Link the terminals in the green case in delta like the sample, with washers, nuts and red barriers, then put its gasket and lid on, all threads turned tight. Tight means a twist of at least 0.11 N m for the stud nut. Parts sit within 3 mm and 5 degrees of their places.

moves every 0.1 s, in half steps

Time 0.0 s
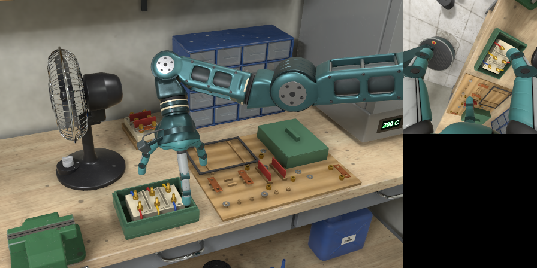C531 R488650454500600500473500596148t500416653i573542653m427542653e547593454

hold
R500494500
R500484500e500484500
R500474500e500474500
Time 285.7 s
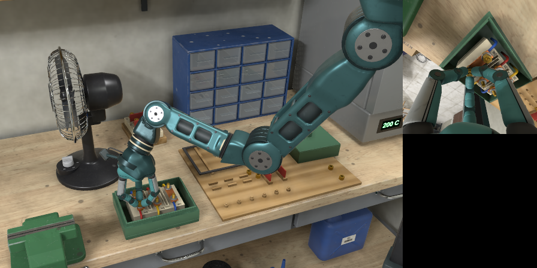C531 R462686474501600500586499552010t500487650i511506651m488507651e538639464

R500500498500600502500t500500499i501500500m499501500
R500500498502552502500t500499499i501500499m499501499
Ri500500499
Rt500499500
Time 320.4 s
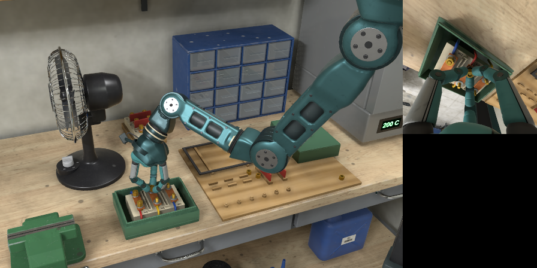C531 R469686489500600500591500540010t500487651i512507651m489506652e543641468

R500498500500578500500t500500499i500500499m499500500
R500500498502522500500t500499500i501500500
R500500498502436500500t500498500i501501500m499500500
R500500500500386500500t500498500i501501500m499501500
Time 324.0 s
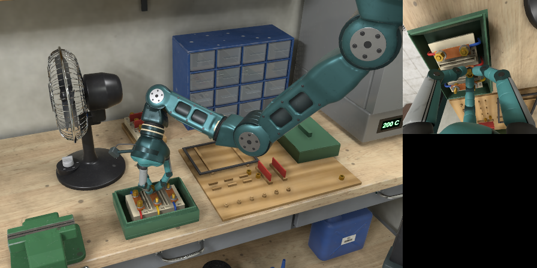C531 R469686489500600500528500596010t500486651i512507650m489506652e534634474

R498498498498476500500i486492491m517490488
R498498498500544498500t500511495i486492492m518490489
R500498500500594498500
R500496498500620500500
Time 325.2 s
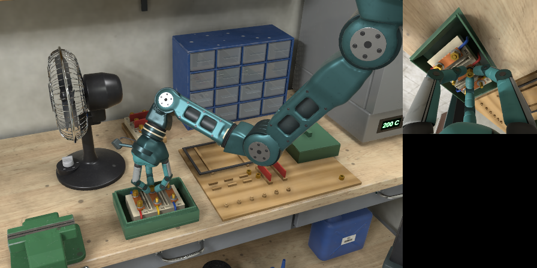C531 R469686489500600501562499578016t500484652i515509651m487508653e539639471

R500500500500382500500t500502501i504502502m499501500
R500498498498424500500t500505500
R500498498498476500500t500505500
R500502500500544498500t500503500
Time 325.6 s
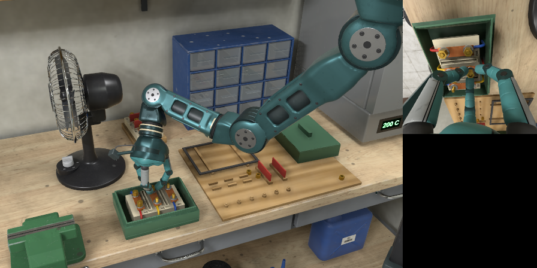C531 R469686489500600500526500597016t500488653i518510652m486508652e532632475

R502502502500594498500t500504497i493496497m507496497
R504500501500620500500t500510494i486492493m514492493
R502500500500626502500t500512493i484491492m516491491
R500500500500626502500t500508495i491495495m510494494
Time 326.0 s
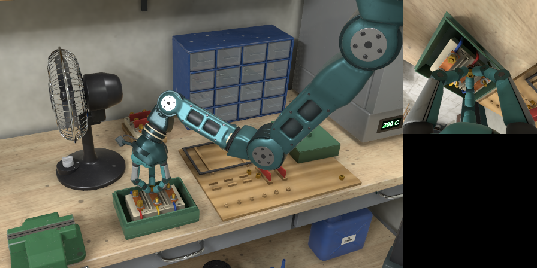C531 R469687489501600500589500546009t500488652i512507650m489506651e542640469

R500498500500610502500t500499499i499499500m501500499
R500498500502528500500t500493500i504503502m495503501
R500498500502444500500t500493501i505503503m494503502
R500500500500434500500t500494501i505503502m494503501
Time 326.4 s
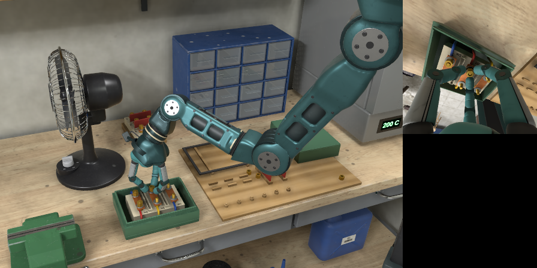C531 R469686489500600500592500539020t500481652i516509652m484509652e544642467

Rt500498501i502501501m497502501
R500500500498494500500m499500500
hold
hold
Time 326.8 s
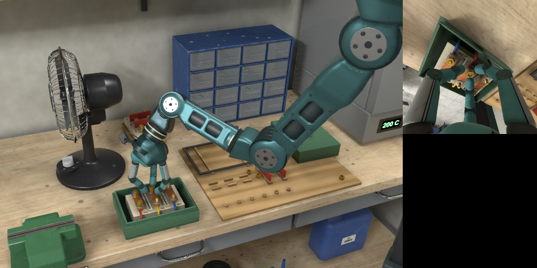C531 R469686489500600500589500545024t500480653i517510653m482510653e543641468

R502500500502452500500
R500502502502402500500t500504500i497498500m503498500
R498500502500376500500t500506500i495497500m505497500
R498500502498384500500t500506500i495497500
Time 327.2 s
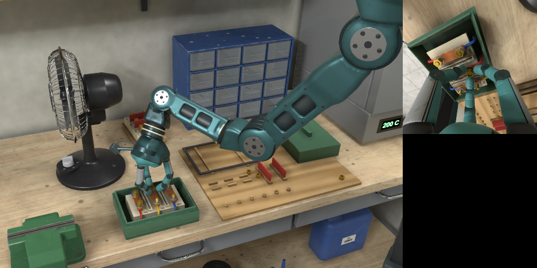C531 R469686489500600501544500590016t500485653i514508653m486508653e537636473

R498498500498424500500t500506500i495497500m505497500
R500498498498478500500t500501500i495497500m505497500
R502500498500544500500i494497499m501500499
R502500500500594500500t500507496i492496495m508495495
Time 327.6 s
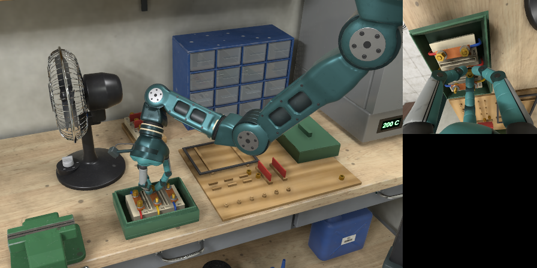C531 R469686489500600500542500591011t500486653i511507654m487507653e533634475

R502502498500620500500t500514493i486492490m515491490
R502500498500626500500t500512494i487492491m513492492
R502498498500628500500t500503499i496498499m504498499
R500498498500610500500t500498501i501501501m498501501
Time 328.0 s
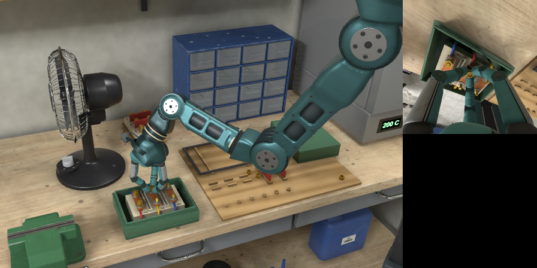C531 R469686489501600499597499526010t500487653i512507653m488507653e544642468

R500498498502528502500t500497501i502501501m498501501
R500500498502438502500t500497500i502501500m497502500
R500502500500388500500t500497500i501501500m497502500
R498500502500376500500t500506499i497498499m504498500
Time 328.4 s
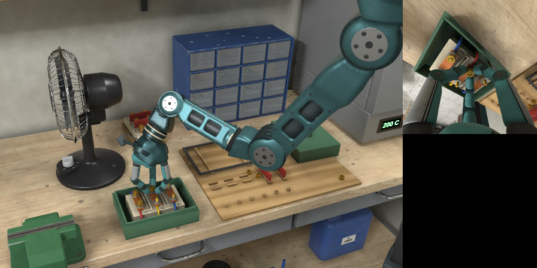C531 R469686489501600500578499563017t500483653i514508654m485509653e542640469

R498500502500374500500
R498498502498384500500t500502499m506497499
R498498500498424500500t500505498i494497497m505497497
R500498500500478502500t500510495i487493493m512493493
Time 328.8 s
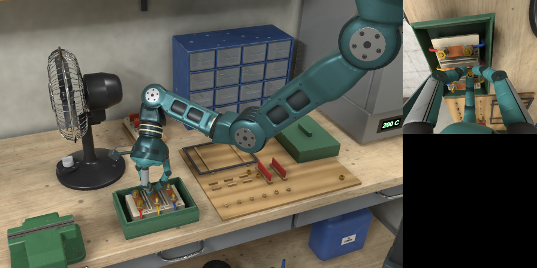C531 R469687489500600500522500597010t500487653i512507653m488507653e532632475

R500500500500544500500t500515492i481489488m518489488
R500498500500594500500t500516491i479488486m521488486
R500498500500620500500i480489487
R502498500502626500500t500512494i485491491m515491491
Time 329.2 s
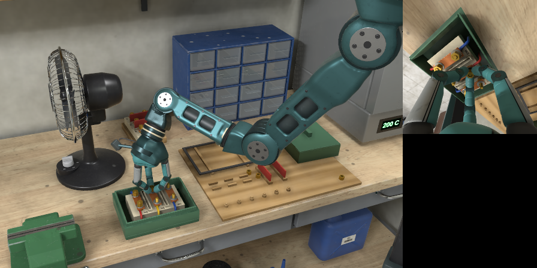C531 R469687489501600500577500564008t500488652i511506653m489506653e539638471

R502498500500626500500t500504498i495497497m505497497
R502498500500610502500t500499500i501500500m499500500
R502498498502528502500t500499500m499501500
R502498498502438500500t500498500i501501500m498501500
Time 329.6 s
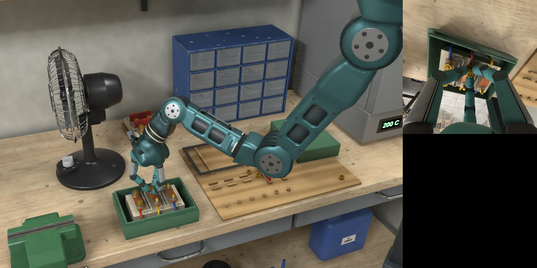C531 R469686489500600500597500524013t500486653i513508654m488507653e545643466

R500500500500386500500i501501500m498501500
R498500502500374500500t500502499i498499499m504498500
R498500502500374500500t500502499m505497499
R498498500500382500500m503498500
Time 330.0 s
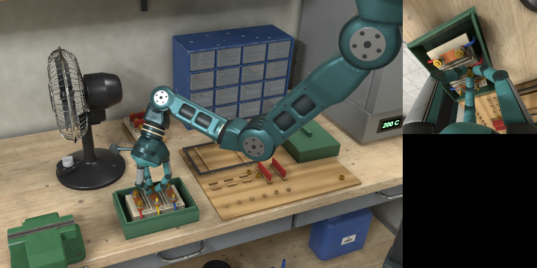C531 R469687489500600500544499590012t500486653i513508653m488507654e537636473

R498498500498424502500t500506497i491495495m508496495
R498498500498478500500t500512494i485491491m514492490
R500500502500544500500t500515492i480488487m520488486
R500500500502594498500t500511494i484491490m517490489
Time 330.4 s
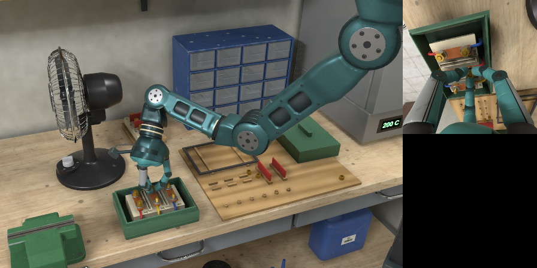C531 R469687489500600500542500591008t500488651i511506652m489507652e533634475

R502498500502620500500t500509496i487493493m514492492
R502498500500626500500t500507497i489494494m511494494
R502498500500626502500t500503499i496498498m504498498
R500498500500610502500t500500499i500500499m499500500
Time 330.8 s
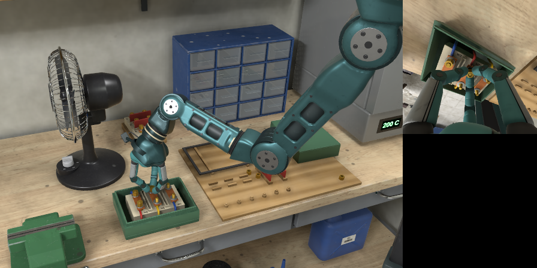C531 R469686489500600499597500526010t500487652i512507653m488507653e544642467

R500498498502526500500t500499500i501500500m499501500
R502500498502436500500t500498500i501501500m499501500
R502502502500386500500t500498500m498501500
R500502502500376500500i499500500m503498500
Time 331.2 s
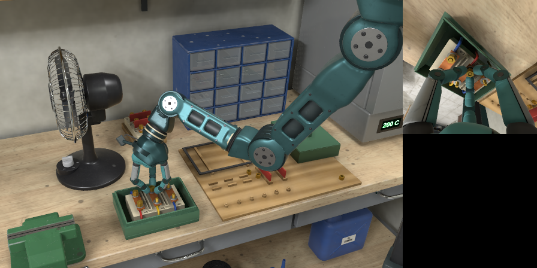C531 R469686489500600500578500563015t500484652i514508653m487508653e542640469

R498500502500374500500m505497499
R498498500500382500500t500499500
R498496500498424500500t500504498i493496496m507496496
R498498500498478500500t500510496i486492492m513492491
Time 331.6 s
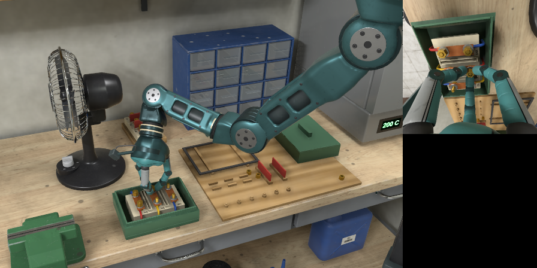C531 R469686489500600500523500597011t500486651i513507652m489506653e532633475

R498500502500544500500t500514493i481489487m519489486
R498500500502594500500i482489488
R500498500502620500500t500507497i488493493m513492492
R500498500500626500500t500505498i491495495m510494494
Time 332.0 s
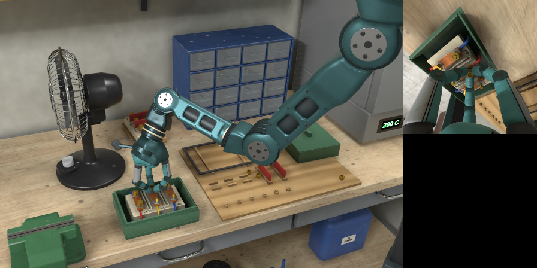C531 R469687489501600500577499564009t500487651i511507652m489506652e539638471

R500498500500626500500t500502499i497498498m504498498
R500498500500610502500t500500499i500500499m499500500
R500498500502526502500t500499500i501500500
R500500498500436500500t500498500i501501500m499501500
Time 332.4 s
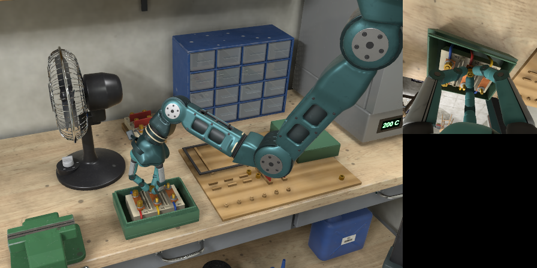C531 R469686489500600500597500525013t500486651i513508652m488507653e545643466

R500500500500386500500t500498500i501501500m498501500
R500500502498376500500t500497502i501501501m503498500
R498500502500374500500m505497500
R498500500500382500500t500498501m503499500
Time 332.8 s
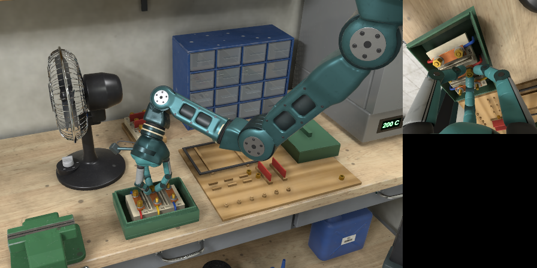C531 R469687489500600501544499590016t500482653i515508653m488507654e537636473

R498498498498424500500t500505497i493496496m507496495
R498498498498470500500t500511495i486492492m514492491
Rt500514493i482490489m519489487
R498498500500500500500
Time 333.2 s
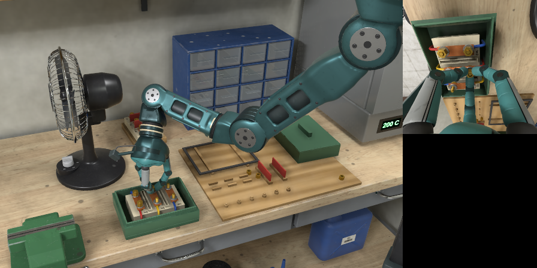C531 R469687489500600500522500598009t500488650i511507651m489506652e532632476

Rt500507496i487492492m516491490
Rt500505498i490494494m513493492
Rt500506497i488493493m515492491
R500498500500508500500t500508496i486492491m517491489
R500498500500548500500t500510495i484491490m518490488
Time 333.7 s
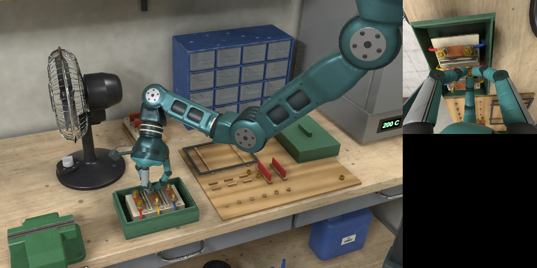C531 R469687489500600500527500596009t500487650i511507651m489506652e532632475

R500498500502594500500
R500498500502620500500t500505497i490495494m513493492
R500498500500626500500t500504498i492496496m510494494
R500498500500626502500t500502499i497498498m504498498
